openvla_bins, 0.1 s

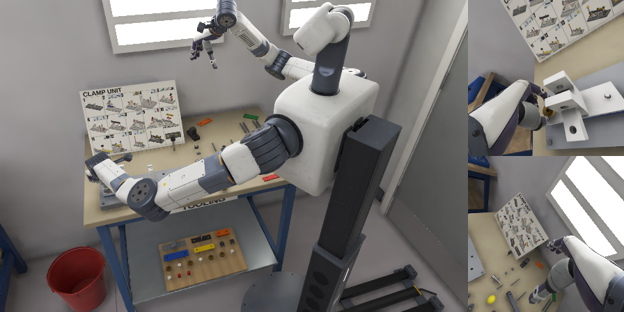R -115 -359 1310, -2 77 63, -74 -43 51, 96, tips 15 -12 123, 21 106 124, 4 106 125, -13 107 122, -28 104 102. L -499 116 1352, -3 77 64, 55 55 -63, 8, tips 4 -31 125, 27 -63 126, 7 -44 70, -10 -41 62, -22 -41 56. Base. Camera 1015, 2 -77 -63

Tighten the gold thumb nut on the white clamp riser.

128 128 128 128 128 128 255 128 128 128 128 128 128 128 128 128 128 128 128 128 128 128 128 128 128 128 128 128 0 122 138 130 132 119 131 128 128 128 128 128 128 128 128 128 128 128 128
